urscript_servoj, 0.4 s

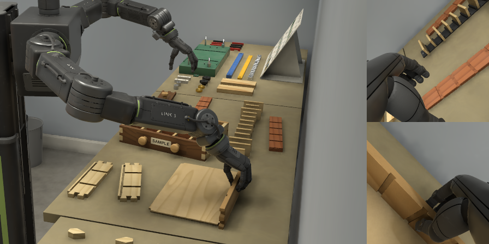R joints 83 65 -100 85 59 -42 49, 602 -416 39, 5 0 -100, 98 -20 4, 5, tips 13 29 104, 17 47 105, 1 46 104, -10 44 103, -25 42 91. L joints 109 78 -110 122 73 -55 35, 485 289 149, 0 0 -100, -97 26 0, 72, tips 13 3 104, 17 -82 105, 3 -82 105, -11 -82 102, -24 -83 89. Torso joints 720. Base. Camera 368 -1660 720, 6 92 -38, 100 -5 4
servoj([1.4504, 1.1413, -1.7501, 1.4847, 1.0271, -0.7300, 0.8519]) # right
rq_move(239) # right
set_thumb([0.013, 0.029, 0.104]) # right
set_index([0.017, 0.047, 0.105]) # right
set_middle([0.001, 0.046, 0.104]) # right
set_ring([-0.010, 0.044, 0.103]) # right
set_little([-0.025, 0.042, 0.091]) # right
servoj([1.9105, 1.3576, -1.9241, 2.1238, 1.2687, -0.9599, 0.6103]) # left
rq_move(27) # left
set_thumb([0.013, 0.003, 0.104]) # left
set_index([0.017, -0.082, 0.105]) # left
set_middle([0.003, -0.082, 0.105]) # left
set_ring([-0.011, -0.082, 0.102]) # left
set_little([-0.024, -0.083, 0.089]) # left
set_torso([0.720])
set_base([0.000, 0.000, 0.0000])

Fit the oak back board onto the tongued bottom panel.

servoj([1.4505, 1.1454, -1.7497, 1.4949, 1.0225, -0.7334, 0.8566]) # right
rq_move(255) # right
set_thumb([0.010, 0.050, 0.095]) # right
set_index([0.016, 0.033, 0.099]) # right
set_middle([0.003, 0.040, 0.101]) # right
set_ring([-0.010, 0.041, 0.102]) # right
set_little([-0.024, 0.041, 0.091]) # right
servoj([1.9100, 1.3699, -1.9240, 2.1140, 1.2748, -0.9592, 0.5945]) # left
rq_move(7) # left
set_thumb([0.012, 0.008, 0.104]) # left
set_index([0.017, -0.087, 0.105]) # left
set_middle([0.003, -0.087, 0.105]) # left
set_ring([-0.011, -0.087, 0.102]) # left
set_little([-0.024, -0.087, 0.087]) # left
